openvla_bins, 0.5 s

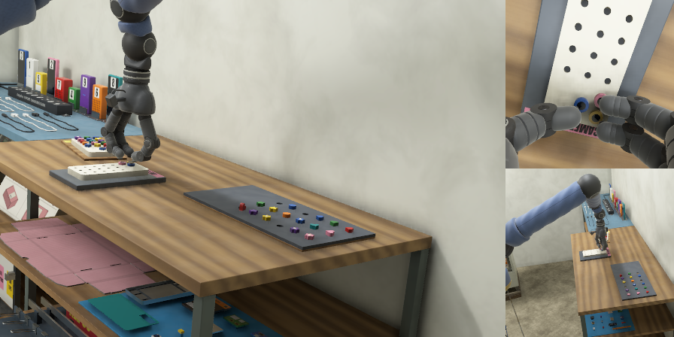R -283 -23 1731, -12 96 25, -78 -24 58, 16, tips 0 -20 159, 15 19 160, -15 18 160. Base. Camera 429, 9 -97 -22

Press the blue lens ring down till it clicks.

120 137 132 133 127 134 28 128 128 128 128 128 128 128 128 128 128 128 128
